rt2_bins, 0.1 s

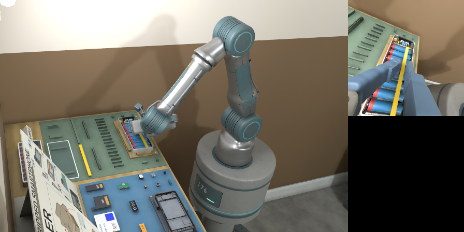R 340 -250 56, -36 -66 -66, -91 39 11, 12. Base. Camera 1198 658 958, -63 -55 -55, -71 69 13

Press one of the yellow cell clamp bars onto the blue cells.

0 129 126 129 136 116 127 221 128 128 128
